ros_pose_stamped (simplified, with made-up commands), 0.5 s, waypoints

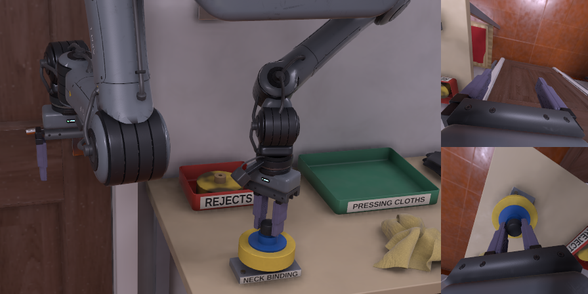R 180 -86 108, 0 0 -100, 80 60 0, 30. L 265 277 219, 0 0 -100, 0 100 0, 94. Base. Camera -936 373 819, 87 -27 -42, -28 -96 5
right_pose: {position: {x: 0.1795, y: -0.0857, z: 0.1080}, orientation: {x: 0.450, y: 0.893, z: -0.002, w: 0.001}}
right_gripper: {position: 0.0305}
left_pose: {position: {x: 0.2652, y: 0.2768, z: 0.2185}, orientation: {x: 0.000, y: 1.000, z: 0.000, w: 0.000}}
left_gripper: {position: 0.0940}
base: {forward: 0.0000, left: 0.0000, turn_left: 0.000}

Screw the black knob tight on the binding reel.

right_pose: {position: {x: 0.1795, y: -0.0857, z: 0.1079}, orientation: {x: 0.687, y: 0.726, z: -0.002, w: 0.000}}
right_gripper: {position: 0.0002}
left_pose: {position: {x: 0.2653, y: 0.2767, z: 0.2186}, orientation: {x: 0.000, y: 1.000, z: 0.000, w: 0.000}}
